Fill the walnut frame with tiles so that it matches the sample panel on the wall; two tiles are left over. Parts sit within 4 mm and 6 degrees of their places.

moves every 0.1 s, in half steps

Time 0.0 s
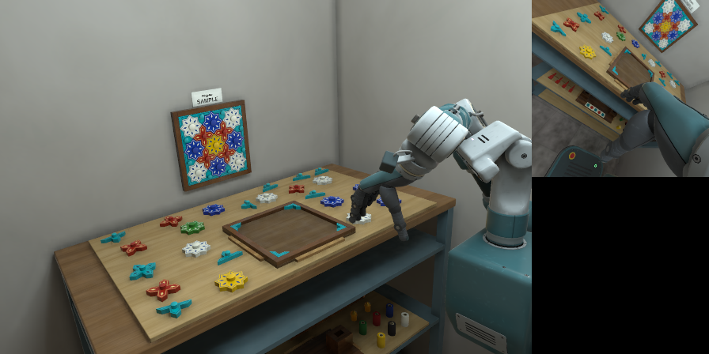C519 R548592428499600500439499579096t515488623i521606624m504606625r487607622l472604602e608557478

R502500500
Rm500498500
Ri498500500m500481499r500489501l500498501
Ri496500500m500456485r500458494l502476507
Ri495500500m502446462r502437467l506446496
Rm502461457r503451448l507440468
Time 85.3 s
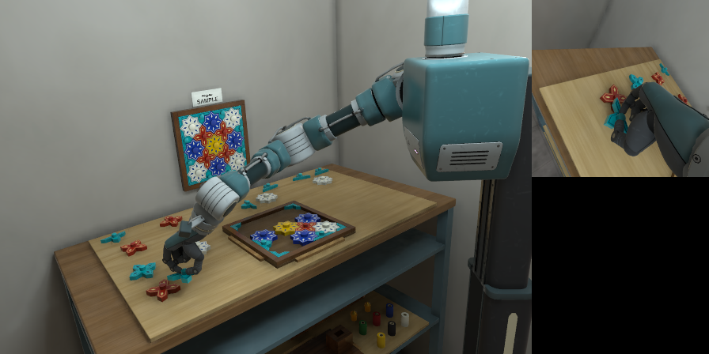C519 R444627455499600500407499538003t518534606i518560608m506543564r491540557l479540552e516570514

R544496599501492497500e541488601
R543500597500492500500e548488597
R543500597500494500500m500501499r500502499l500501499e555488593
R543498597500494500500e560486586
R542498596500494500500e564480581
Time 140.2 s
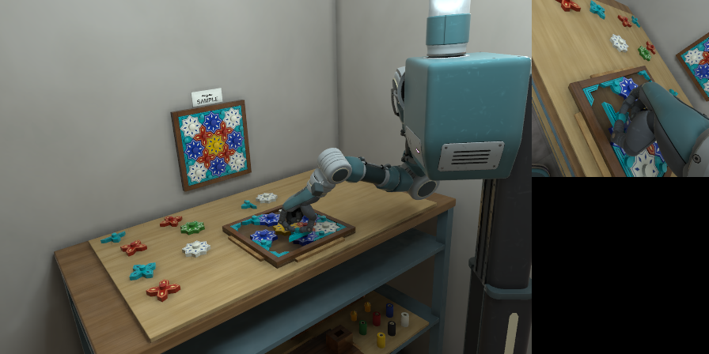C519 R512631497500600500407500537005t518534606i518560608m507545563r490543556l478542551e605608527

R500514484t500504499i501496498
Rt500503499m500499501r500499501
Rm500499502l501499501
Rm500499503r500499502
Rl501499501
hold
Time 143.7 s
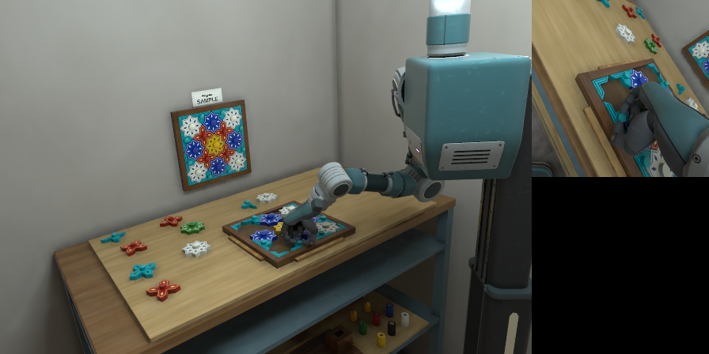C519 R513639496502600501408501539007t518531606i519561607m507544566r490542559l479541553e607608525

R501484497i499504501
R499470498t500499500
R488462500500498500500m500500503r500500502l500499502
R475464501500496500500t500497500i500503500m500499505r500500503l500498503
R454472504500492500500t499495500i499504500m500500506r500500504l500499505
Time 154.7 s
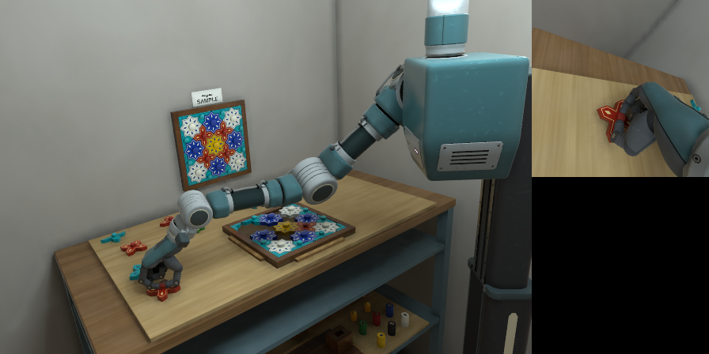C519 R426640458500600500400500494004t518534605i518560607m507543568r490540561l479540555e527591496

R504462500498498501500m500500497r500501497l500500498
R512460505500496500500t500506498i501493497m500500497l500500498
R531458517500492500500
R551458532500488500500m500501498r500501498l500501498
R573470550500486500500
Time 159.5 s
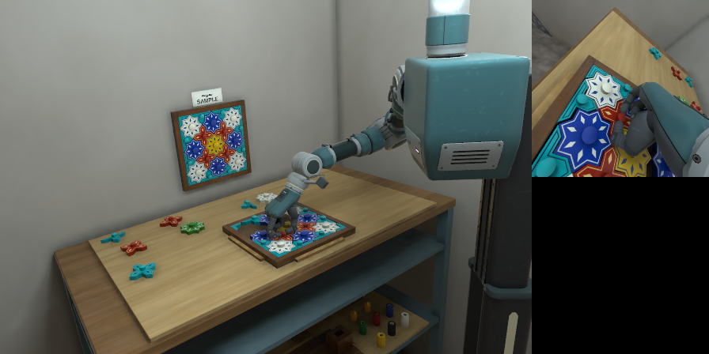C519 R502639512499600497413497452008t518531606i518562608m507545562r490542556l478541551e597578561

R499464503500504500500t500499500m500499502r500499502l500499502
R495464512500508500500t500499500i499501500m500498507r500499504
R488470530500516500500t500498500i499502500m500498507l501498505
R479476552500526500500m500499507r500499506l501499503
R472484570501534497500m500500505
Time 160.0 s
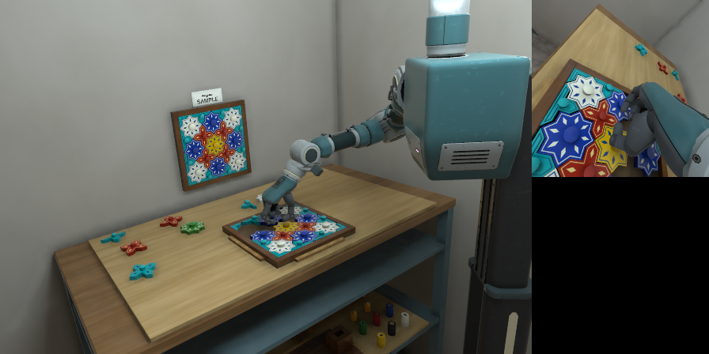C519 R499630519498600496407497463011t518529606i517566608m507543570r490541561l479539556e597573564

R467492582501536497500r500499505l500500502
R465496586502534499500m500501502r500500502
R464498588503534501500r500500502l500500502
R464498588502534499500l500500502
R464498588502534499500
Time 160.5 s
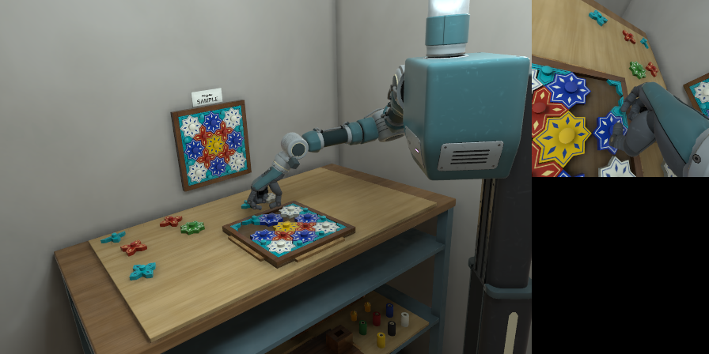C519 R489629543499600497400499494012t518528606i517566608m507544574r490540566l478539558e595573564

R463498587503534501500l501500501
R465498586503534501500
R466498587502536499500
R464500588502536499500
R466504585504534500500
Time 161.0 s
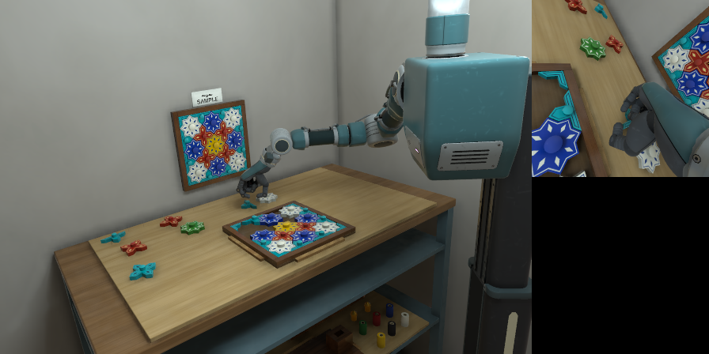C519 R479630567499600498404500527012t518528606i517566608m507544574r490540566l479539559e586578561

R469512578504534500500
R475520561503532501500
R486526539502528499500
R494524517503520498500
R499512503503510501500
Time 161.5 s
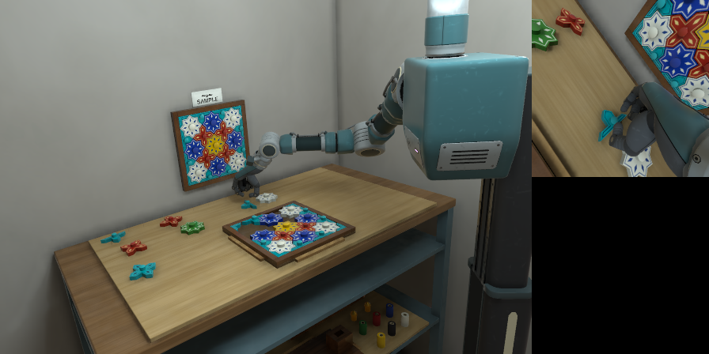C519 R473635581500600499413501550012t518528606i517566608m507544574r490540566l479539559e577583557

hold
hold
hold
R502514496
R502526496502500499500t500502500i500497500
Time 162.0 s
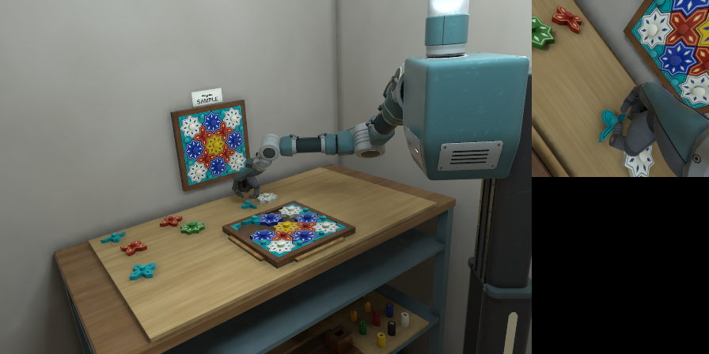C519 R473637582500600500414500552012t518528606i517566608m507544574r490540566l479539559e577584557

R504526495i500498499r500500499
R502516496t500504499i501496498m500500498r500500498l500500498
Rt500499500i500499500m499500500r501500500l500499500
Rt500501500i500498500r500500499l500499500
R502498499t500500501i500499501r500500501l500500501
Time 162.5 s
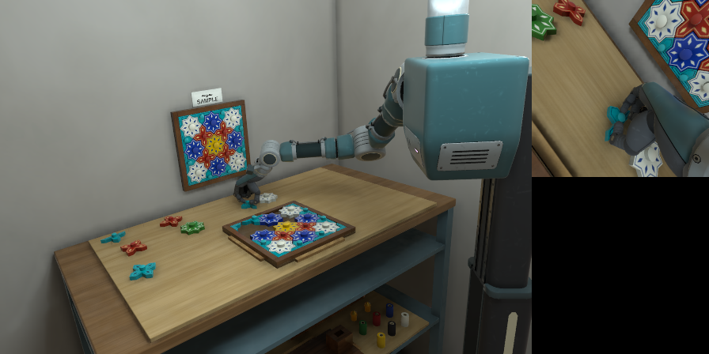C519 R473641581500600500414500552008t518530606i518563607m506544573r490540565l479539559e577585555

Rt500504501i501496501m500500501
R501498497t500504501
Rt500503500i500495500
Rt500501499i500498499
Rt500503497i500496497m500500498r500501498l500500498
Rt501506496i501494496m500500497r500500497l501500497
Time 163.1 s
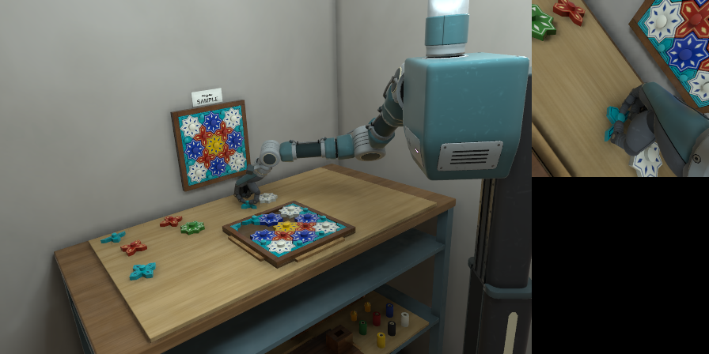C519 R473641581500600500414500552005t517532607i518560608m506544574r490540566l478539559e577585555

Rm500500497r500500497
Rt501507497i501493497m500500497r500500497l501501497
R503490498m500500497r500500497
R503482498500498500500m500500497r500500497l500501498
R501478497500494500500m500500497r500500497l500500498
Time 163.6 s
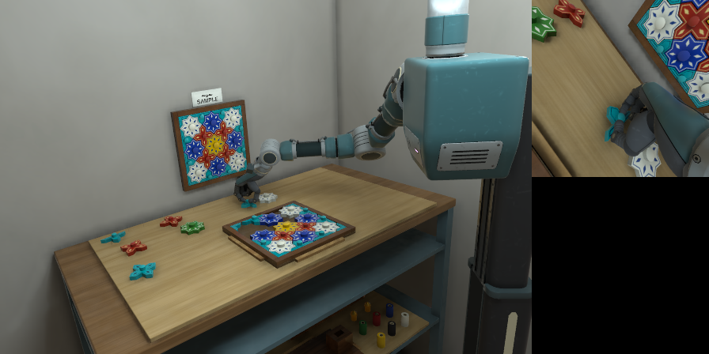C519 R473640581500600500414500551004t518533606i518560608m506544568r490540561l479540554e577585556

R501476497500486500500
R504474495500476500500m500500497r500501497l500501498
R507472491500466500500
R512472486500462500500m500500497
R517472481498462501500m500501498r499501499l500501499
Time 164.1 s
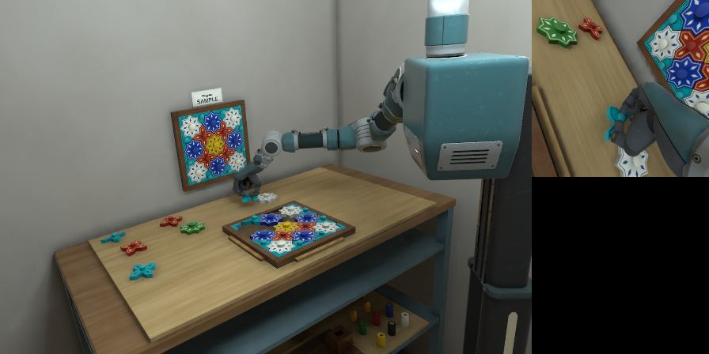C519 R474634581500600501406500533004t518533606i518560608m506544565r490541557l479541552e580579560

R521476476498462501500
R523482472500462500500
R527488470500462500500r500502499
R527490470498462501500
R527492470498462501500
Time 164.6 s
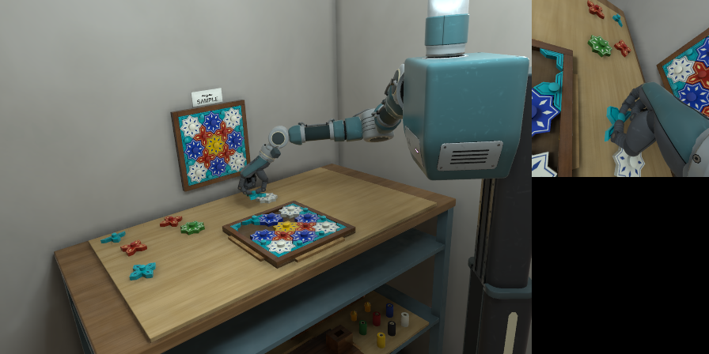C519 R481629574500600501400500494004t518533606i518560608m506545563r490543556l478542551e586573564

R528494472499462498500
R527496470499462498500
R528498469500462500500
R528498469500462500500
R528500472500462500500
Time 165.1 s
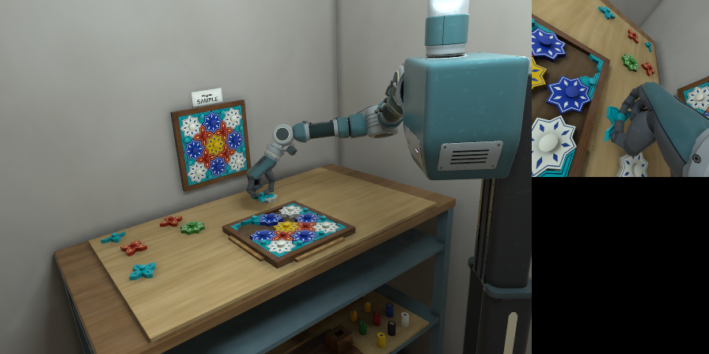C519 R488629566500600501408500460004t518533606i518560608m506545563r490543556l478542551e589571565

R527500470498462501500
R527502470497462499500
R527502470499462498500
R528502472500464500500
R524504474500464500500
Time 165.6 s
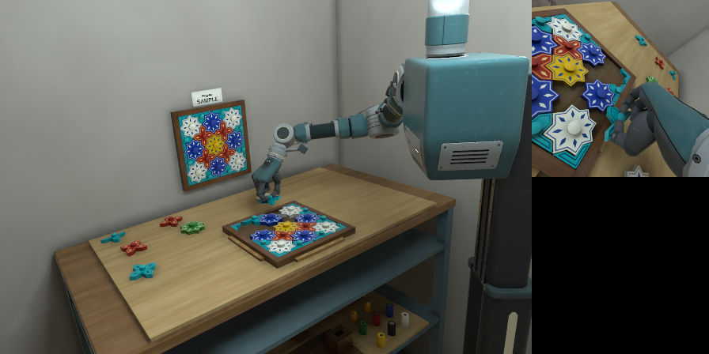C519 R494629560500600500426500433004t518533606i518560608m506545563r490543556l478542551e590571565

R520506479500464500500
R514508485499466498500
R508508490499472498500
R504504495500484500500
hold
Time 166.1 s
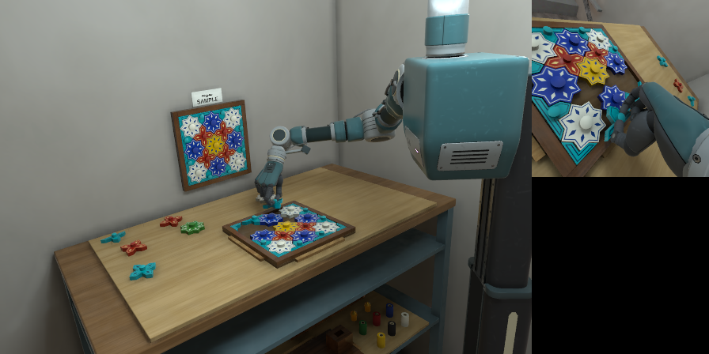C519 R497632556500600500448500414004t518533606i518560608m506545563r490543556l478542551e586573564

hold
hold
R502504496497500502500
R501512495494498506500
R501516497
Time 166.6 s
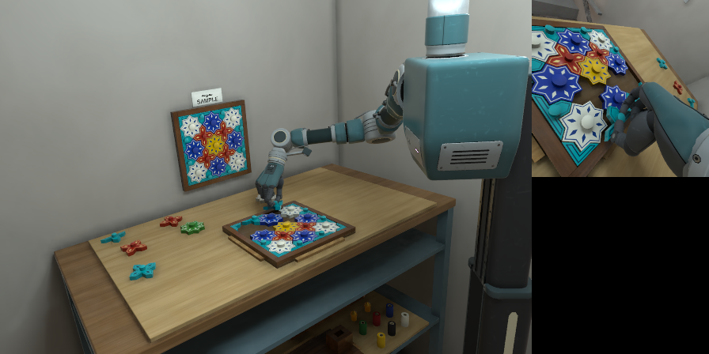C519 R497633556498600498450497414004t518533606i518560608m506545563r490543556l478542551e587574563

R501514497498498501500
R501512497
R502512496
R502512496
R503512498
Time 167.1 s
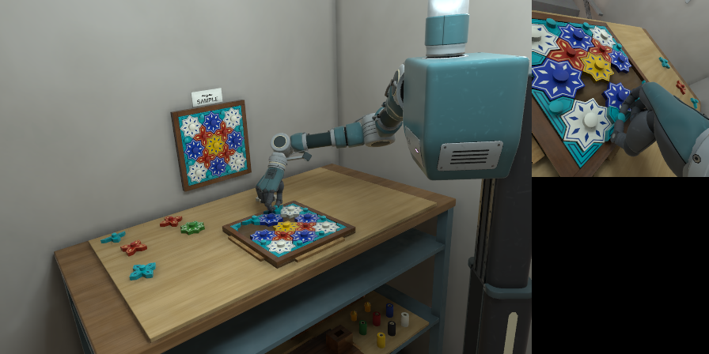C519 R497637556498600497450496413004t518533606i518560608m506545563r490543556l478542551e586577562

R502512499
R501510497t500506498i502493496
R501504497
hold
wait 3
R503498498
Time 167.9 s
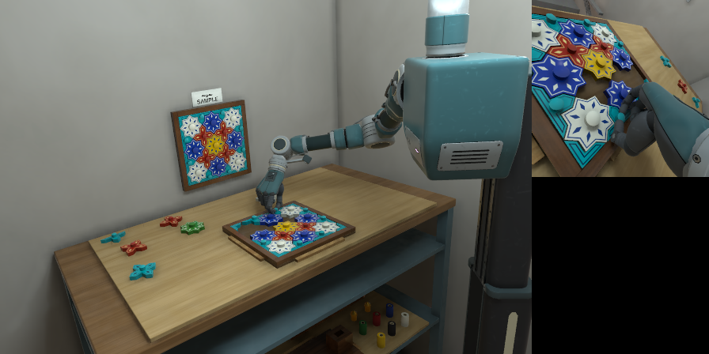C519 R497639556498600497450496413004t518533606i519560608m506545563r490543556l478542551e585578561

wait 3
Rt500503499i500496498
Rt500501500i500499500
Rt500499500i500501500
Rt500498500i500502500
hold
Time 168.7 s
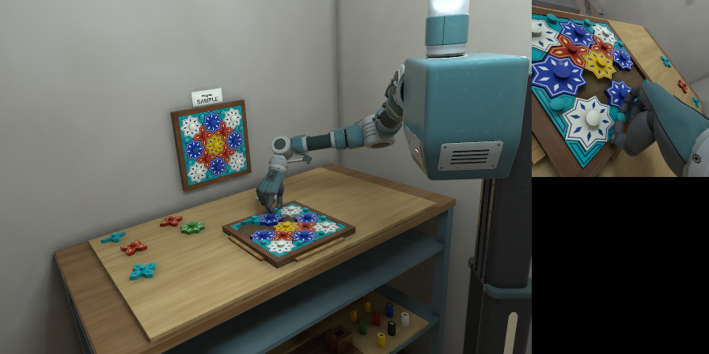C519 R497639556498600497450496413006t518532606i519561608m506545563r490543556l478542551e586578561

hold
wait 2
R502490496t500498500i500502500
R502474496
R502466503500504500500t500499500i499502500m500499505r500500503l500500502
R499466514500510500500m500500506r500498506l501498505
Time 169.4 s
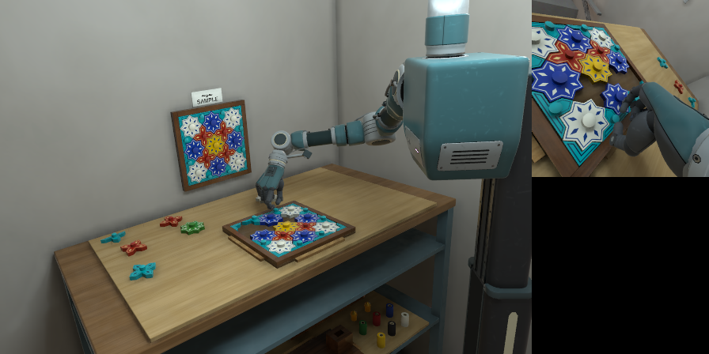C519 R497635556498600497449496414010t518529606i519564608m506544564r490543557l478542551e586576563

R496472525500518500500t500495500i499505499m500500506r500496505l500499503
R493480536500528500500m500500506r500498505l500498505
R493488543501534497500i499504500m500499505r500501503
R493492551501536497500t499499500r500501503l501499503
R491494556502536499500r500500502e503488505
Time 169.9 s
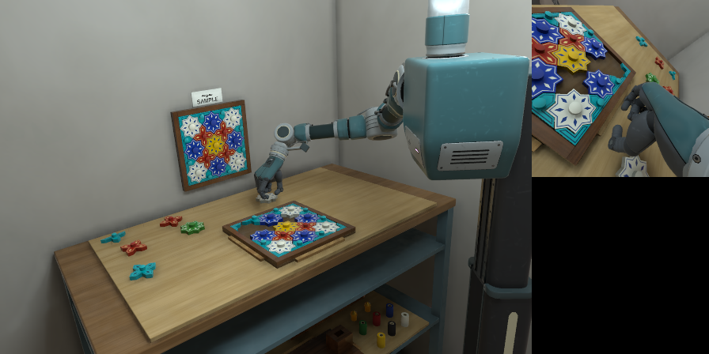C519 R495631569499600498427497432017t517525606i517569608m506543574r490541565l478539558e589572564

R491496559502536499500l501500501e499488505
R489496557502536499500r500499501
R491498556502536499500l500500501
R491500556502536499500
R491502556502536499500
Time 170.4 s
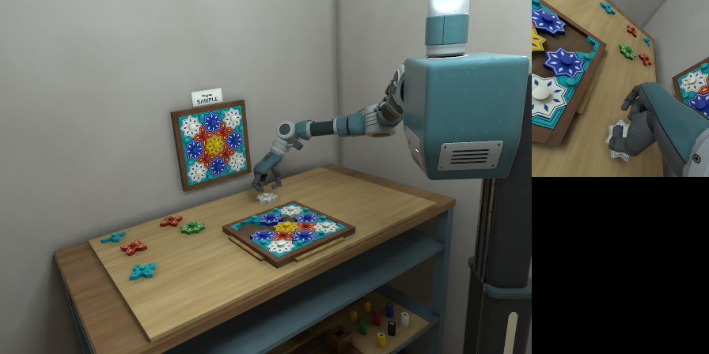C519 R492631585499600498408499460017t517525606i517569608m506543574r490540566l479539560e588570565

R492508553503536501500
R493514548503538501500
R496518537502534499500
R499520522502530499500
R498514508502520499500
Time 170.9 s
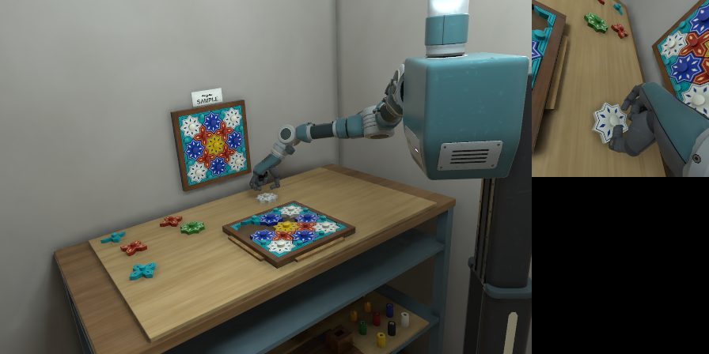C519 R491635595500600499401500488017t517525606i517569608m506543574r490540566l479539560e587571565

R500506500502510499500
hold
hold
hold
hold
Re494528485
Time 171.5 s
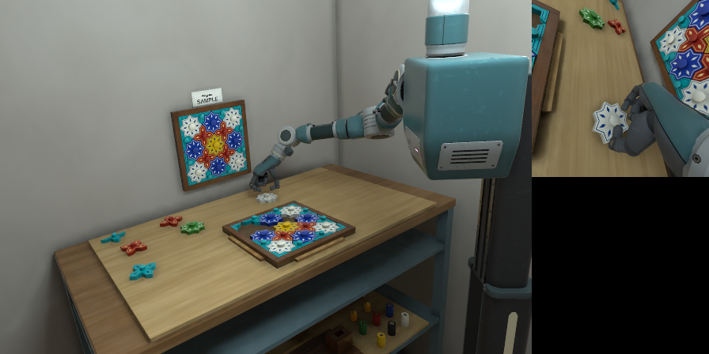C519 R490636596500600500400500492017t517525606i517569608m506543574r490540566l479539560e587571565

Re491548473
R503498498e486552469
R503496501503500501500e485546470
Re479544468
R503498498e475542466
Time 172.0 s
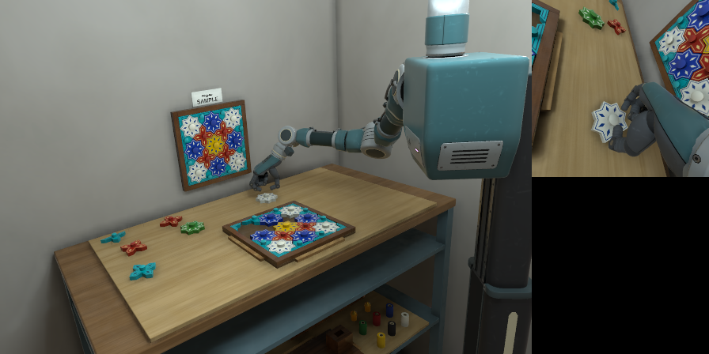C519 R490636596500600500400500492017t517525606i517569608m506543574r490540566l479539560e584584557

Re477534472
hold
hold
hold
R502514496
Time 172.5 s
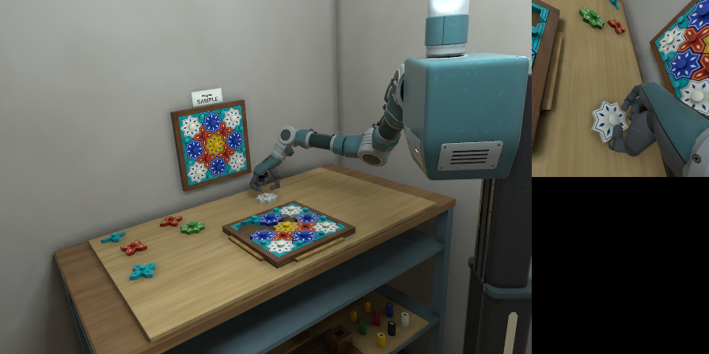C519 R490636596500600500400500492017t517525606i517569608m506543574r490540566l479539560e582588554

R501530495t501503500i501497500
R501530495t500502499i500498499
R501518497t501504499i501496499m500500498r500500498l500500498
Rt500499500i500499500m500500501r500500501l501500500
R502500496t500501500i500497500m500501500r500500499l501500500
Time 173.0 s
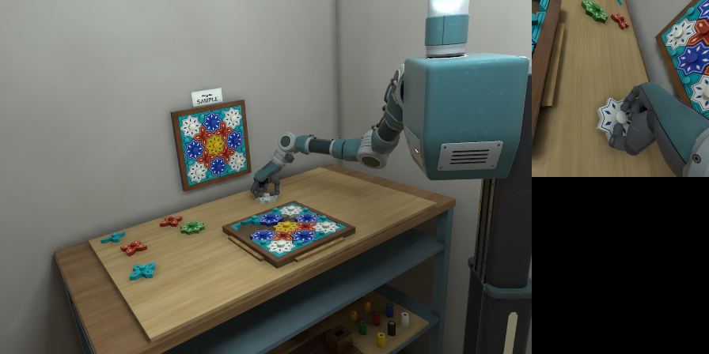C519 R490642595500600500400500492013t517527606i518566607m506543573r490540566l479539559e581590552

Rt500503499i500496499m500500497r500500497l500500498
Rt501507498i501493497r500500497l500500497
Rt501507498m500500497r500500497
Rt501507498i501494498m500500497r500500497l501501498
R501496497m500500497l501501498
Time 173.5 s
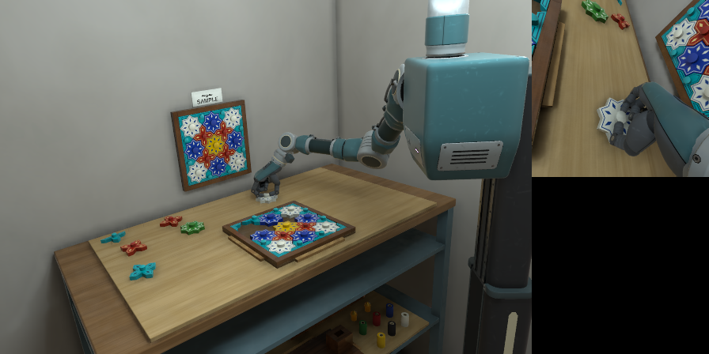C519 R490642595500600500400500492008t518530605i518563607m506543568r490540561l479540555e581590552

R501484497i501493498m500500497r500500497l501501498
R501472497t500507498m500500497l500500498
R502462496i501492497m500500497r500501497l500500498
R502458487498504501500
R496452470500508500500t501507497m500501498l500501498
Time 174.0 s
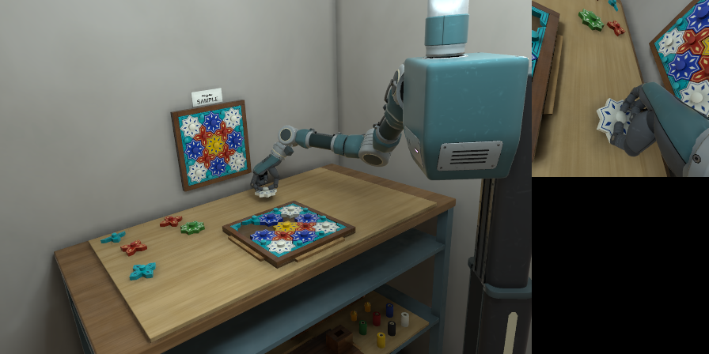C519 R490634594500600500400500494008t517531606i518563608m506543564r490541557l479540552e583589553

R490450448500512500500
R486462420500512500500m500501499r499501499
R481478400500512500500
R478492392499512498500e500532468
R478498392499514498500r500502499l500501500
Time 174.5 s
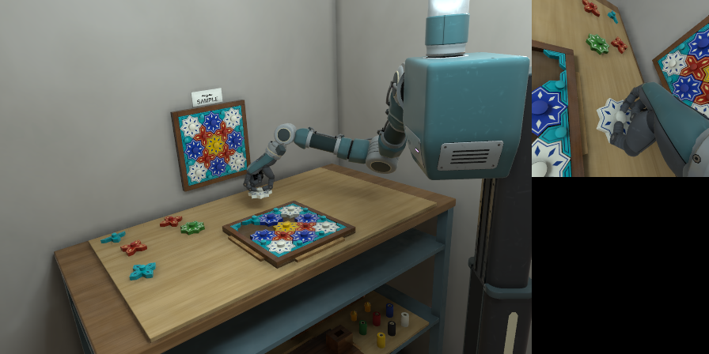C519 R485627571500600500400500506008t518531606i518563608m506545563r490542556l478541551e586593549

R477500390500514500500
R478500392500512500500
R478500392500512500500
R478500395500512500500
R481504404500512500500
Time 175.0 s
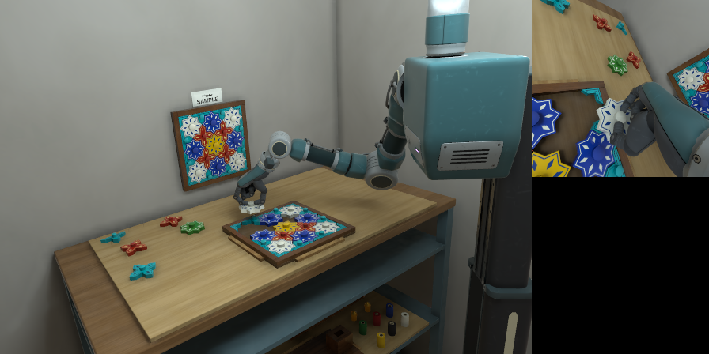C519 R479627545500600500401500516008t518531606i518563608m506545563r490543556l478542551e582602538

R485510419500512500500
R490516443500512500500
R496518465500510500500
R500512484
R501504495
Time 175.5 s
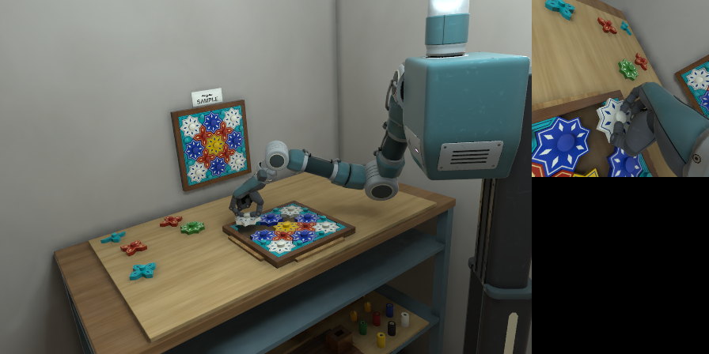C519 R476631531500600500403500525008t518531606i518563608m506545563r490543556l478542551e579607530

hold
hold
R502506499499500503500
R502514499499500505500
R503516498
R501512497
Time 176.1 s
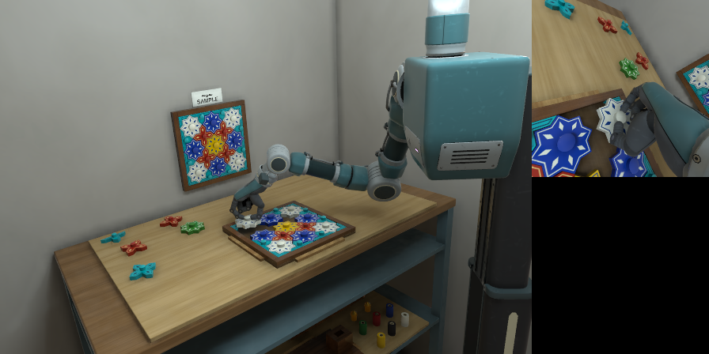C519 R476634531498600499403498525008t518531606i518563608m506545563r490543556l478542551e581608529

R501510497
R501512497
R502512499
R502512499
R501512497
